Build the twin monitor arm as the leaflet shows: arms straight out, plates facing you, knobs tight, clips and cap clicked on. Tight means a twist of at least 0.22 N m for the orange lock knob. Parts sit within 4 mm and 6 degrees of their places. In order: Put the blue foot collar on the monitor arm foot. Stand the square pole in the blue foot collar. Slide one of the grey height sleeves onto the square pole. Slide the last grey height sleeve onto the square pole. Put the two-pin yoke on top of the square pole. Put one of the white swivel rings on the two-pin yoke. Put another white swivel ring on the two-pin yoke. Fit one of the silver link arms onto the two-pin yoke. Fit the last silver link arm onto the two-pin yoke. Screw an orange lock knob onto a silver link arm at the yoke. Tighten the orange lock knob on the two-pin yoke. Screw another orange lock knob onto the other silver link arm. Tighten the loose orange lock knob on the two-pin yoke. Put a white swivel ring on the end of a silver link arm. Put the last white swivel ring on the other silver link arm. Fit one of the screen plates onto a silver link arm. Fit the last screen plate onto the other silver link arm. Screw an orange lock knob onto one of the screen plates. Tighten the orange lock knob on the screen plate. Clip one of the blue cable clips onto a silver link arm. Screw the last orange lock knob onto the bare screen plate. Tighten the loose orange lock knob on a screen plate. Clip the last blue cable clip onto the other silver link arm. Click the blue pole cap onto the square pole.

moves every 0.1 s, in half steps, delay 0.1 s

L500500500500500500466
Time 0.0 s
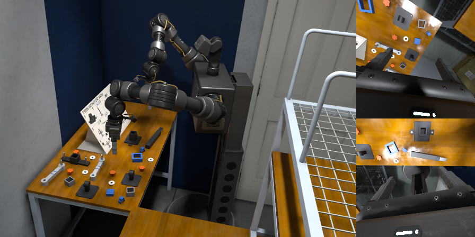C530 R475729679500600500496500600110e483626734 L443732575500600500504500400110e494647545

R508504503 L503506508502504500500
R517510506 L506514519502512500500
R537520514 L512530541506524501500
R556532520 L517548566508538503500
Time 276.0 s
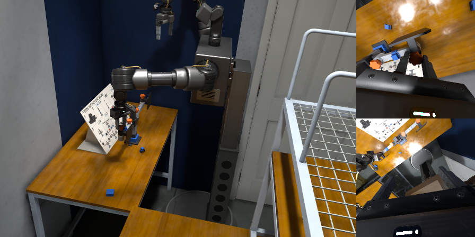C530 R491636707500600500553500585110e530568763 L439749642499600500425500433033e451652590

L502500502500618500500e499480514
L502500502500618500500
L502500502500620500500
L502500502500620500500e499480512
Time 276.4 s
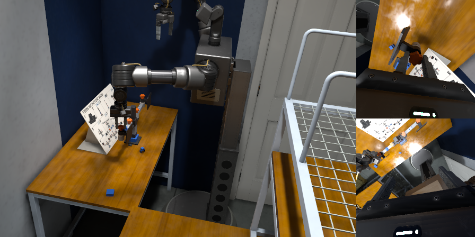C530 R491636707500600500553500585110e529567763 L439749642500600500400500503032e450648591

L500500502500620500500
L500500502500620500500
L502500502500620502500
L502500502500620502500e500494504
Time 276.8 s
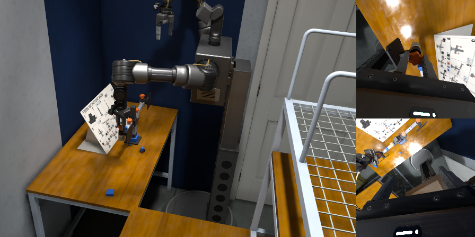C530 R491636707500600500553500585110e529567764 L439749642500600501426500567032e450644593

L502500502500618500500
L500500500500618500500e500502498
L500500500500620500500
L500500500500620500500
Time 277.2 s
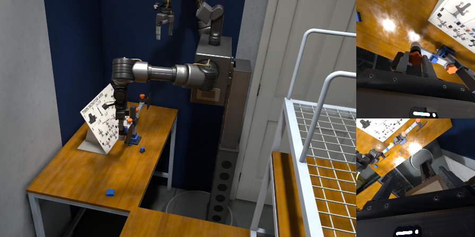C530 R491636707500600500553500585110e529567764 L439749642500600500505500600032e450643594

L500500500500620502500e500502500
L500500500500618502500e500504498
L500500500500620500500
L500500500500620500500e500504500
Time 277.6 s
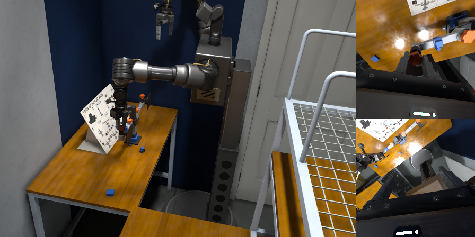C530 R491636707500600500553500585110e529567764 L439750643500600500575500566032e450643594

L500498500500620502500
L500498500500618502500
L500500498500618500500e500504498
L500498500500618500500
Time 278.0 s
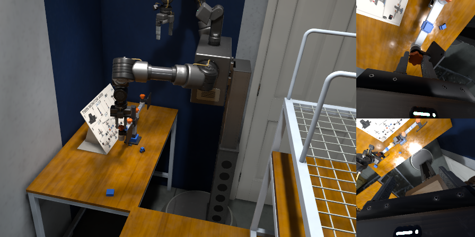C530 R491636707500600500553500585110e529567764 L439750643500600500600500492032e450642595

L500500498500618500500
L500500500500620500500
L500498500500614500500
L502498500500576500500
